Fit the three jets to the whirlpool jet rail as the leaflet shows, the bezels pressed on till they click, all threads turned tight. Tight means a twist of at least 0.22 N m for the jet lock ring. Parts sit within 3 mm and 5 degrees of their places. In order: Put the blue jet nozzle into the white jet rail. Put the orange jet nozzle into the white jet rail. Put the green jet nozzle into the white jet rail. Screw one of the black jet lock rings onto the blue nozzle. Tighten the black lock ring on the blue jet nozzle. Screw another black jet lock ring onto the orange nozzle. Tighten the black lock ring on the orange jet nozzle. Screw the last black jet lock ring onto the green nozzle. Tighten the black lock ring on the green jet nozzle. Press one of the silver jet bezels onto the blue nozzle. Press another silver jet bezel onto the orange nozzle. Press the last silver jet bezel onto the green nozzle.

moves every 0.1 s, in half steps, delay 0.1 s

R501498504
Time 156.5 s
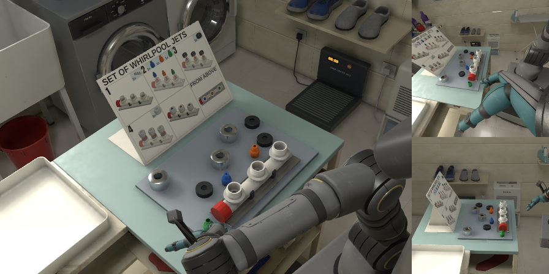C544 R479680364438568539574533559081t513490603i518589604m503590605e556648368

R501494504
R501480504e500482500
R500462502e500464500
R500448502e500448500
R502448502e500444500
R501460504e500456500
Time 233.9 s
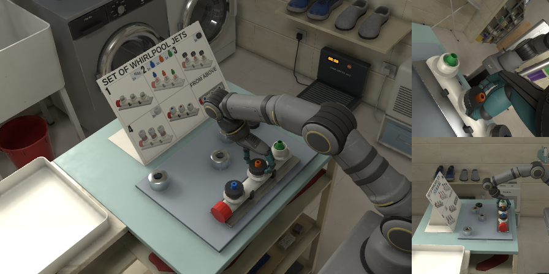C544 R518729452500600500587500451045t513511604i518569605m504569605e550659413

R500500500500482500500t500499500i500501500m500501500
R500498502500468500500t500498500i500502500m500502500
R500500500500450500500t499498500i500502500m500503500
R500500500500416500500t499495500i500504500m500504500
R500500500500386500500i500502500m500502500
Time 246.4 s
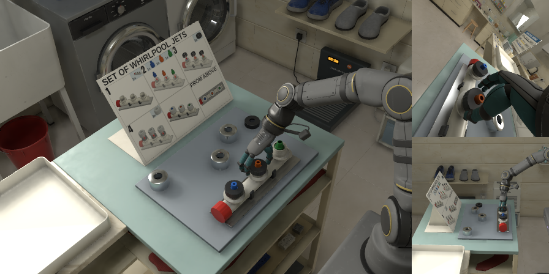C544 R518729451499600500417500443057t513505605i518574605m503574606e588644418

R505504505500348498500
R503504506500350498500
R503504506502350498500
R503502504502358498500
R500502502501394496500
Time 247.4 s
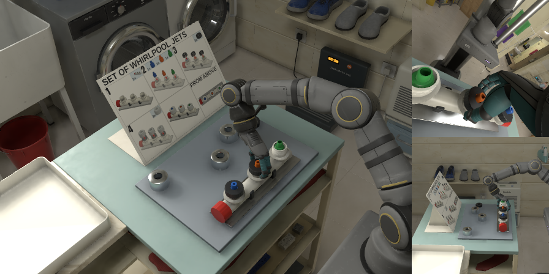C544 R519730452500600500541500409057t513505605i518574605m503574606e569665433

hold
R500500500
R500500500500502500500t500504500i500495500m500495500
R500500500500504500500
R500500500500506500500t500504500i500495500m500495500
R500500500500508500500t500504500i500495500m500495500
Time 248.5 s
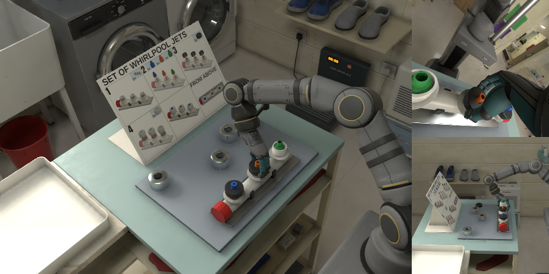C544 R519730452500600500533500406048t513507605i518568606m503568606e570664433

R500500498500600500500m500494499
R500498498500626500500t501513498i499490498m500493499
R500498498498642500500
R498498498498648502500t500514498i500490499
R498498500498652502500i500491499
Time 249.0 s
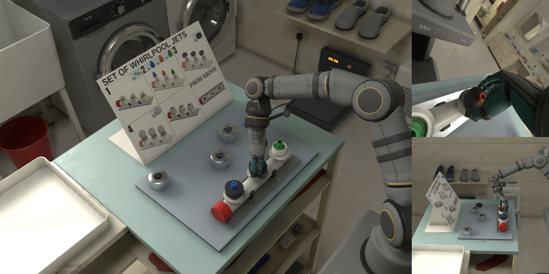C544 R519730451501600500460501408045t513509604i518566605m503566605e583653428

R498498500500652500500
R498498500500652500500
R498500502500650500500
R500500502500650500500
R501500504500634500500
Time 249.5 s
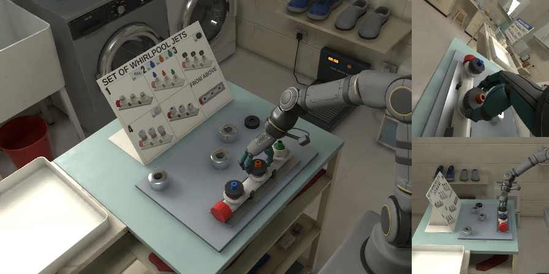C544 R518730451500600499401500488045t512509604i518565605m503566605e588639408

R503500504502604500500
R502500502502574500500
R502498502502556500500
R502500502500550500500
R502500502500548500500
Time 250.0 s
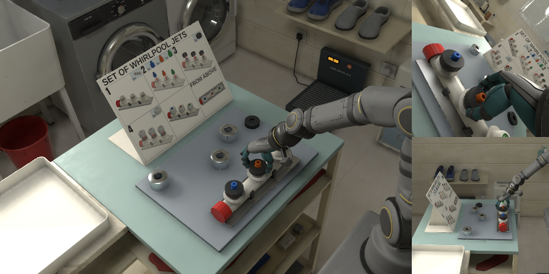C544 R518730451500600500414500551045t512510604i518567605m503568605e585635395

R500500502500546500500
R500500500500546500500
R500500500500544500500
R500498500500544498500
R502498502502544498500t503512499i499489499
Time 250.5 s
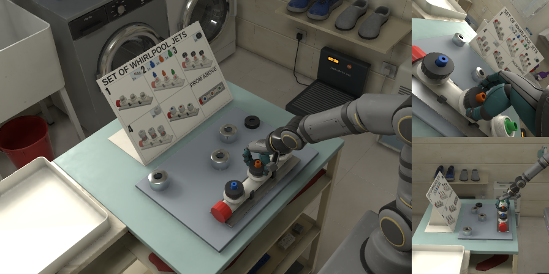C544 R518730451499600499435500576045t512511604i518567605m503568605e583635391

R503498504502546498500
R503498504504546497500e481502493
R501500504502568498500
R501500504502600498500
R501500504502628498500
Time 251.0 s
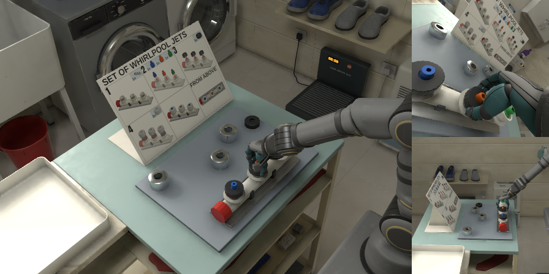C544 R518730451499600499466501594045t513511604i518568605m503568605e579635391

R501498504503644495500
R501498504501648496500t500512499
R502498502501650496500
R502500502499650496500t499514498i499490498m501494499
R502500500500650498500
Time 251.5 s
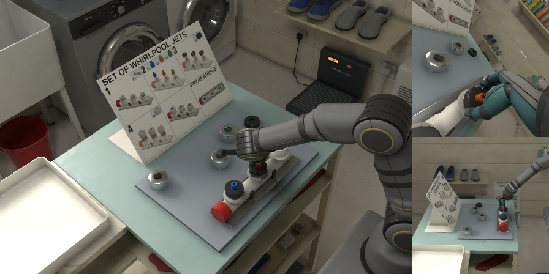C544 R518730452499600500559501581045t513509605i518566606m503567605e561643396

R502500500500650498500
R504500499500648498500
R504498497500648498500
R504498497498648500500t505514499i499492499
R501498496498618500500t508514499
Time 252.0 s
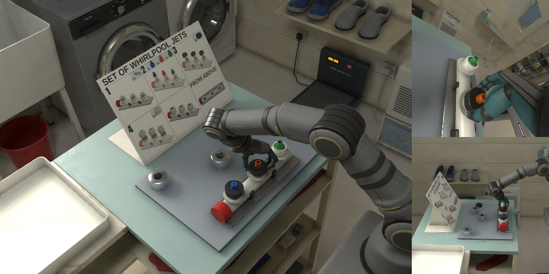C544 R519730452500600501600500491044t507509604i519565605m504567606e548656406

Rt511514499m499494499
hold
R500500500500512500500
R500500500500504500500
hold
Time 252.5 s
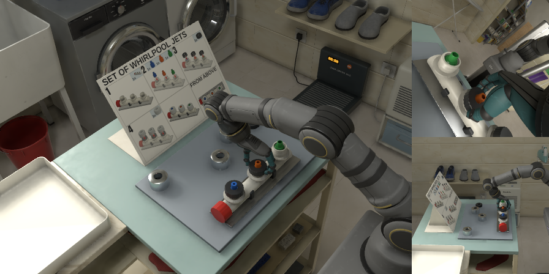C544 R519730452500600500588500452045t510509604i519566605m503567606e548659410

Rt506509499i498494499m500496499
R500498502t501502500i500498500m500499500
Rt500499500i501501500m500501500
R500496502t500499500i501501500m500502500
R500492502500494500500t500498500i500502500m500502500
R500484502500468500500t500497500i500502500m500502500e509486492
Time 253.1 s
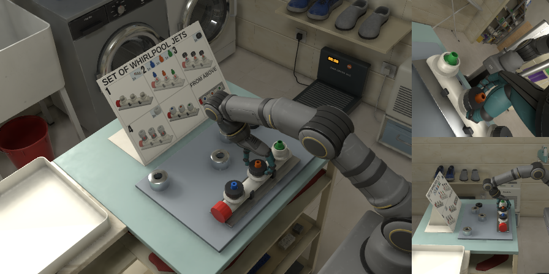C544 R519730452500600500587500451049t510508604i520568605m503569606e548659410

R501478504500436500500t501494500i499507500m500507500
R502472510500404500500t502490500i499512500m500512500
R500472522500382500500t502490500i499512500m500512499
R501474549500372500500i499508500
R500480577500368500500t501497500
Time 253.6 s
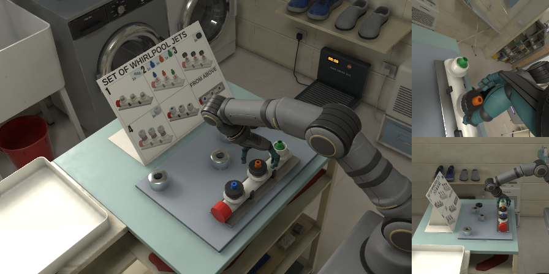C544 R519725454500600500600500501072t511497604i519582606m503581605e552652404

R500490610500368500500m500501500
R499500630502368500500
R500508644502370500500
R500510648502370500500
R501510650502370502500
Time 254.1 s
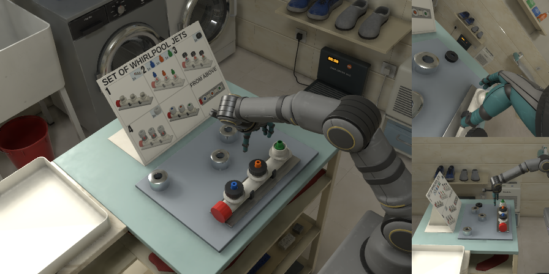C544 R519725476500600499561501579076t512495604i518584606m503583605e559647406

R503510650502370502500
R503512650502370502500
R502516646502374502500
R504528635503384504500
R505538615503404506500
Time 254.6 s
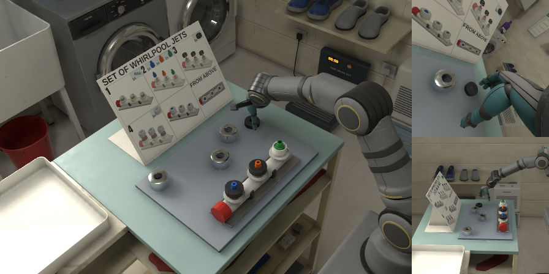C544 R518728504502600498478503597076t512495604i518583606m503583605e570653424

R506548580503438508500
R507548548
R504536522
hold
hold
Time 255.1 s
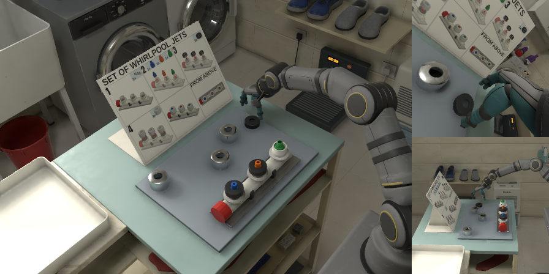C544 R519736517500600500445500584076t512495604i518583606m503583605e577663435

hold
hold
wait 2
R502518500t500505500i500497500m500496500
R502536500t500506500i500496500m500495500
R502550500t500505500i500496500m500495500
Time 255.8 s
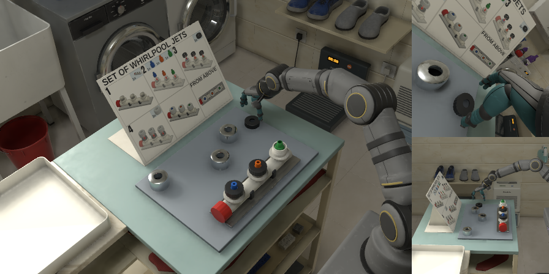C544 R519737517500600500446500584074t512496604i518583606m503582605e577664436

R500550500t500505500i500496500m500495500
R500544500t500505500i500496500m500495500
R500538500t500506500i500496500m500495500
R500526500t500505500i500496500m500495500
Rt500505500i500496500m500495500
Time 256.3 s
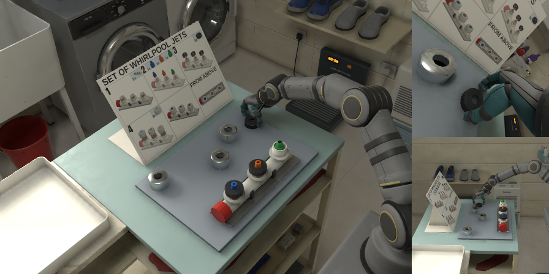C544 R520746517500600500446500584058t512505604i518576606m503574605e576667438

Rt500505500i500496500m500495500
Rt500504500i500496500m500495500
Rt501500500i500496500m500495500
Rt500499500i500496500m500501500
Ri500496500m500501500
R500494500i500500499m500499500
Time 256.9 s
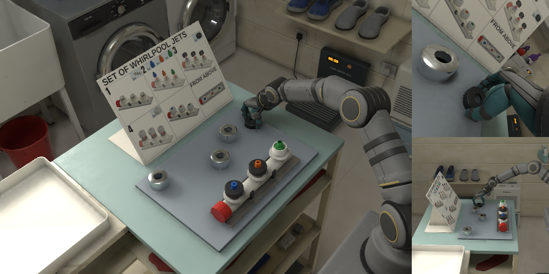C544 R520748517500600500446500584048t513508604i518569606m503568605e576668438

R500470500t500507500i500497500m500497500
R500438500t501512499i500494499m500495499e514476489
R500402500t501515498i500491499m500495499e519464482
R502380498500498500500
R506372489500490500500t501514498i499491499m501494499
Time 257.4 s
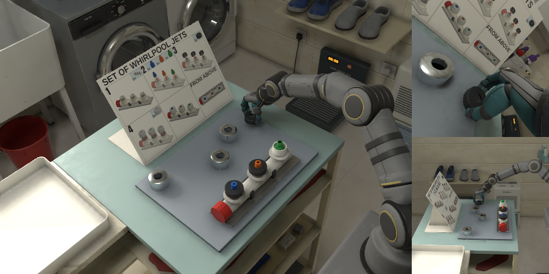C544 R519738517500600500446500584045t513510604i518568605m503567605e578663436

R508380476500476500500
R515412461500444498500
R519442450500410498500
R523470439500384500500
R524482433498374502500
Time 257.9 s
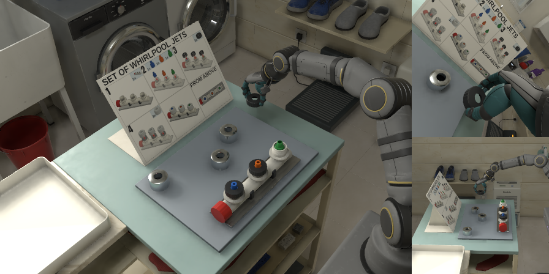C544 R522720511501600500422501563045t513510604i518567605m503567605e589659435

R528490428498370502500
R527492426498368502500
R529496424498368502500
R529498424498368502500
R529500422498370500500
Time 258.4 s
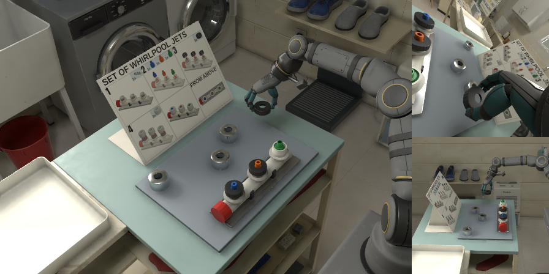C544 R527718497501600501402501479045t513510604i518567605m503567605e595669441

R529500422498370500500
R529500422498368498500e452534513
R529500422498368498500e453526509
R527502424498370498500
R524504431498374498500
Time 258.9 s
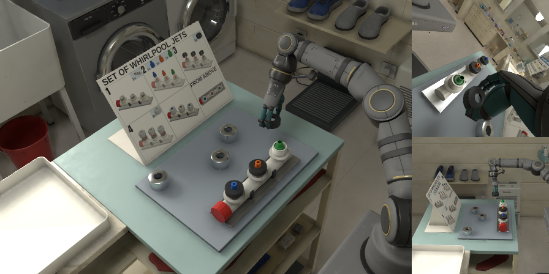C544 R532717483500600501447501415045t513510604i518567605m503567605e589674443

R520510442498390498500
R516520452497412496500
R512532465497444496500
R508540476
R506532487
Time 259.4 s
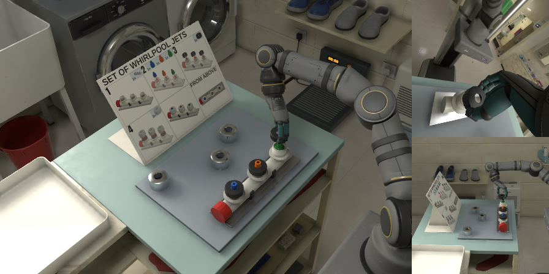C544 R536721471500600500517500401045t513510604i518567605m503567605e585674442

R503520493500498500500
hold
R500502500
hold
hold
hold
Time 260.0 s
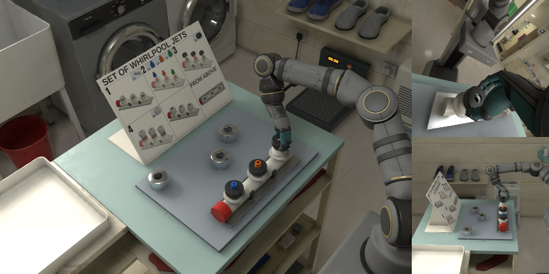C544 R536724470500600500519500402045t513510604i518567605m503567605e586674443

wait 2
R498506500
R498512500
R498516498
R500518500
R500520500
R500520500
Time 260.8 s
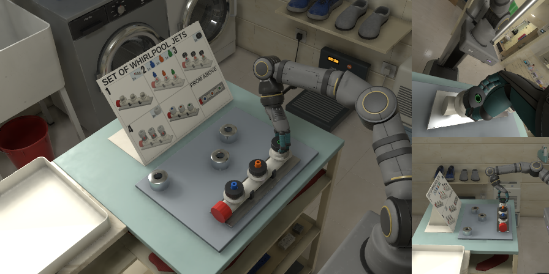C544 R536727470500600500519500402045t513510604i518567605m503567605e586675443

R500516500
hold
hold
hold
R500502500500544500500
R500502500500588500500
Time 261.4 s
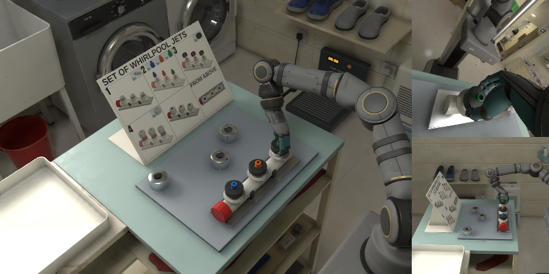C544 R536729470500600500518500402045t513510604i518567605m503567605e587675443

R502502500500626500500e597468486
R500502500498640500500
R500502500498644500500
R500500500498646502500
R500500500498646502500
